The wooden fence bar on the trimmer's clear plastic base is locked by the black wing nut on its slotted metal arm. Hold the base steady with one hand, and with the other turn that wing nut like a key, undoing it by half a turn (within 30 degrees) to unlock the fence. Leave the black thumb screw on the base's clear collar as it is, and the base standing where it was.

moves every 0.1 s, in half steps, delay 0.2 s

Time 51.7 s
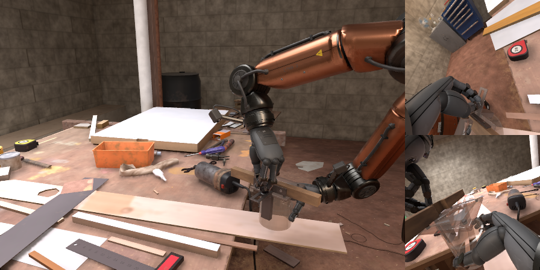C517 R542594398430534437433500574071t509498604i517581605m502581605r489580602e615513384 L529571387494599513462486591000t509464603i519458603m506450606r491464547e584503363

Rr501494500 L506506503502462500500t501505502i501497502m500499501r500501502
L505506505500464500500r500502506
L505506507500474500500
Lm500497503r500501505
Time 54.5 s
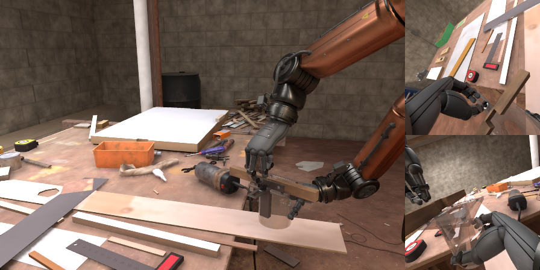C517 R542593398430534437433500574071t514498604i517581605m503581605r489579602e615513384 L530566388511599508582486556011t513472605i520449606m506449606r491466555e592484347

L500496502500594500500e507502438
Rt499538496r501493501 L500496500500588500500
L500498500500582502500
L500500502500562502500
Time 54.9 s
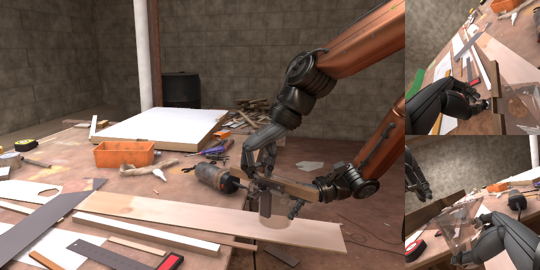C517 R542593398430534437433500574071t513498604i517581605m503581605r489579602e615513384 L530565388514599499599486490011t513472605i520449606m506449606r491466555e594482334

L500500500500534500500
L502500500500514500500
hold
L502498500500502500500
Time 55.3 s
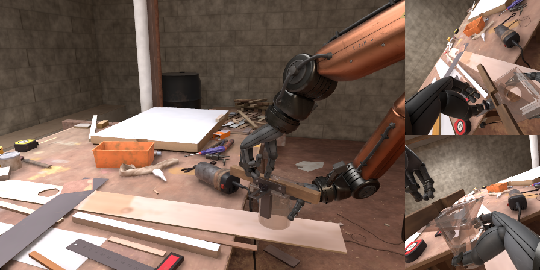C517 R542593398430534437433500574071t511498604i517581605m503581605r489580602e615513384 L530566388512599494588486454011t513472605i520449606m506449606r491466555e593485326

L500498500
hold
Rt503538497r501494501 L500500500500498500500
L506498499500472500500
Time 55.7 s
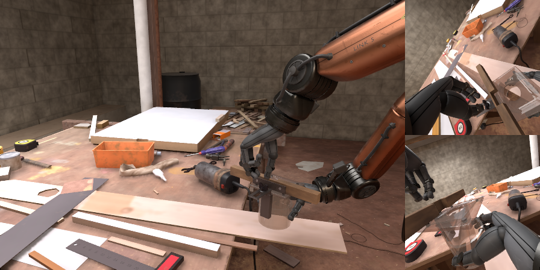C517 R542593398430534437433500574071t511498604i517581605m503581605r489580602e615513384 L530565388512599494587487453011t513472605i520449606m506449606r491466555e593485326

L510496497500438498500i500499500e513472538
L510496499500418500500e507476548
L504500501500412500500t500501500
L500500500500412500500
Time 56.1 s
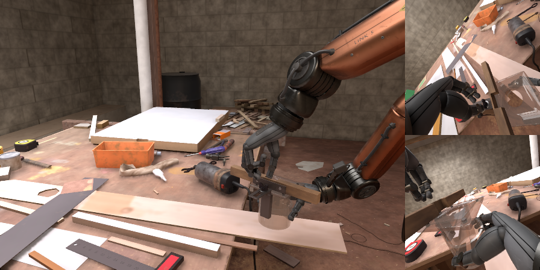C517 R542593398430534437433500575071t511498604i517581605m503581605r489580602e615513384 L531565388514599498597486481011t513472605i520449606m506449606r491466555e595482330

L498500500500414500500
L500500500500418500500
L500500498500422500500
L500500498500442500500
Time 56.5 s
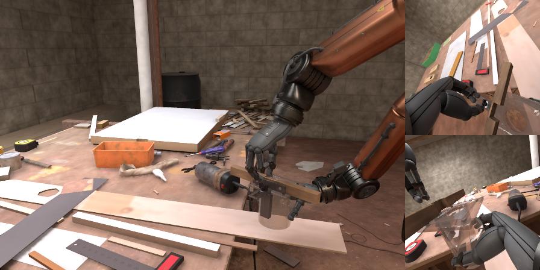C517 R542593398430534437433500574071t511498604i517581605m503581605r489580602e615513384 L531565388512599506589486543012t512473605i520448606m506449606r491466555e594481341

L500500500500468500500
L500500500500488500500
Rt504538496r500495500
L502498500
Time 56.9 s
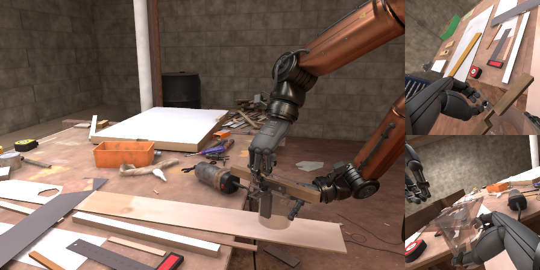C517 R542593398430534437433500574071t511498604i517581605m503581605r489580602e615513384 L531565388510599510568486572012t512473605i520448606m506449606r491466555e592483349

L502498500
hold
Rr501494501 L498506500
L496516501500498500500
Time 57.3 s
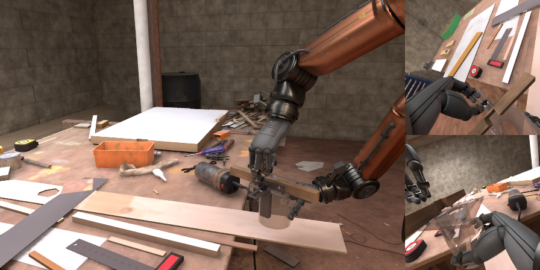C517 R542593398430534437433500574071t513498604i517581605m503581605r489580602e615513384 L531565388510599510568486572012t512473605i520448606m506449606r491466555e592484349

L496522501
L500522502e490514499
L502516500
L500512498
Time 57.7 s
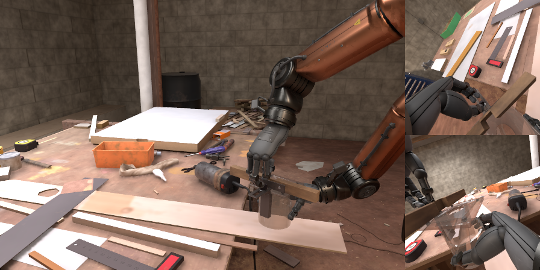C517 R542593398430534437433500574071t513498604i517581605m503581605r489580602e615513384 L530569388509599510567486573012t512473605i520448606m506449606r491466555e591485350

L500506500
hold
hold
Lt500497500i500502500m500501500
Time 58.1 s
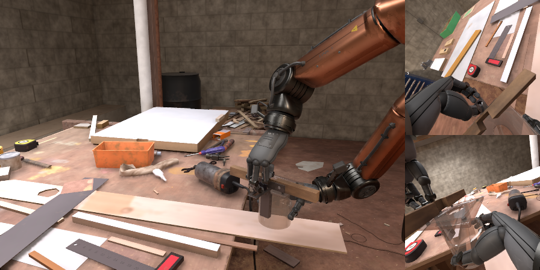C517 R542593398430534437433500574071t513498604i517581605m503581605r489580602e615513384 L530571388509599510567486573012t512473605i520448606m506449606r491466555e589487350

Lt501488497i499506498m499506498r500500499
Lt503477491i498512496m499511495r500500497
Lt504469483i497516493m499516492
Rt501538497m500489500r500495500 L502498500500494500500t503473485r500500498
L502498500500478500500r500500498
L502498500500464500500t504475486r500500498
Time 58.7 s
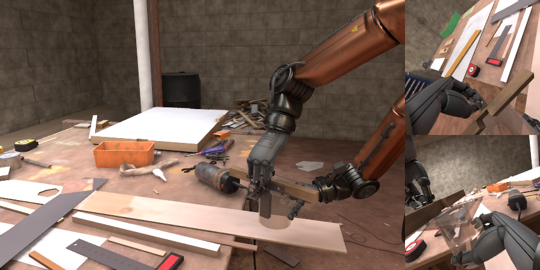C517 R542593398430534437433500574071t513498604i517581605m503581605r489580602e615513384 L530571388510599510567486573000t513465603i519454604m504453604r491466553e589487350

L500500500500458500500t505476487i500511495m504512493r500500498
L500498500500458500500t505477488i500509496r500500498
L502498500500460500500t504480490i500507497m501512494r500499498
L502498500502466500500t501482491i499505498m497510495r500499498
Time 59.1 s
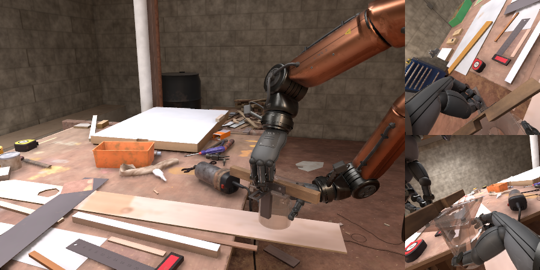C517 R542593398430534437433500574071t512498604i517581605m503581605r489580602e615513384 L530571388507599512550486586000t511466603i518456604m503452605r491466551e588489353

L502498502502478500500t502485493i499503499m497509496r500499498
L500498500500488500500t505486494i499501499
L500500500500494500500m499511494r500499499
Lt506485494i500502499m499512494r500499499
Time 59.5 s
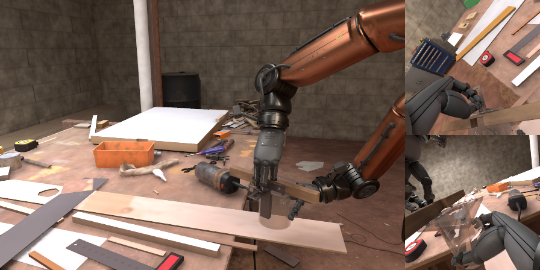C517 R542593398430534437433500574071t512498604i517581605m503581605r489580602e615513384 L530571388504599514528486595000t510466603i519457603m506450605r491465548e587492357

Lt506483493i500503499m499513494
Lt506480491i500504499m498514493
hold
L500500502500496500500t506481491m498515493
L499500504500490500500t507482492m499514493
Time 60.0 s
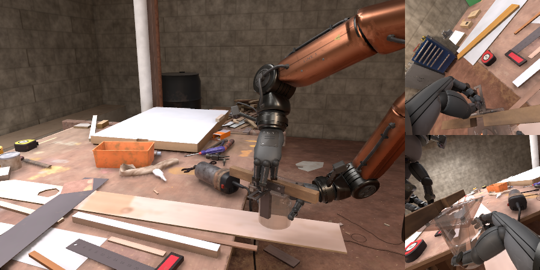C517 R542593398430534437433500574071t512498604i517581605m503581605r489580602e615513384 L530571388503599513525486596000t511466603i519457603m507450605r491464547e587492357

L499500504500484500500t507483492i499503499
Ri501475500r501494501 L500500502500482500500t506484493i499502499m496512494
L500500502502480500500t506485494
L500500502502478500500i500501500m496512495
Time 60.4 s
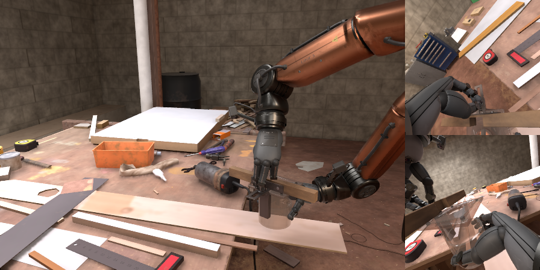C517 R542593398430534437433500575071t513498604i517581605m503581605r489580602e615513384 L530572388502599513519487597000t511466603i519457604m509451605r491464547e587493359

L502500502500476500500t508485494m496513494
L502500502500478500500
L502500502502484500500t510486495i499503499m498513495
Rt500538496r501495500
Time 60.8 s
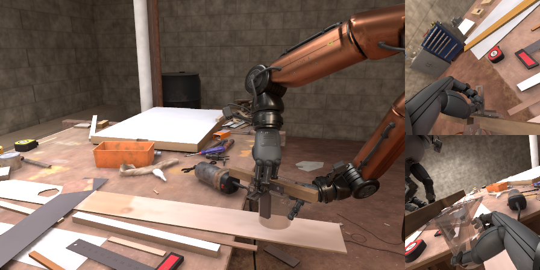C517 R542593398430534437433501575071t513498604i517581605m503581605r489580602e615513384 L530572388500599513504487599000t509466603i519457604m506449605r491464547e586496361

L502502500500496498500t511487495m500511495
Lt510488495
L500500502i500501499
Lt510489496
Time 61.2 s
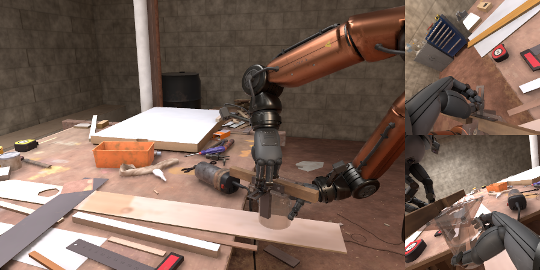C517 R542593398430534437433501575071t512498604i517581605m503581605r489580602e615513384 L530572388499599514496486599000t509466604i519458604m504450606r491464547e586497361

L502500502t511487495i500502499m500512495
Lt511484494i499504499m500513494
Lt511484493i499504498
hold
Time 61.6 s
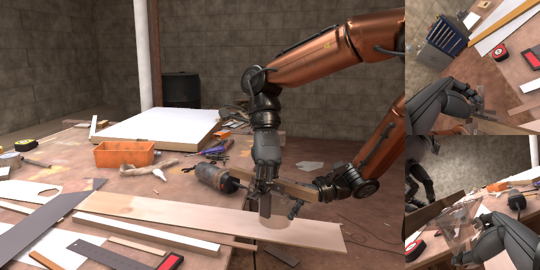C517 R542593398430534437433501575071t512498604i517581605m503581605r489580602e615513384 L530572388500599514496486599000t510467603i519457603m505450605r491464547e586497362

L500500502502490500500t510486494m499512494e496510497
L500500502502480500500
L500500502500476500500m498514493
L500500502500476500500t511485493
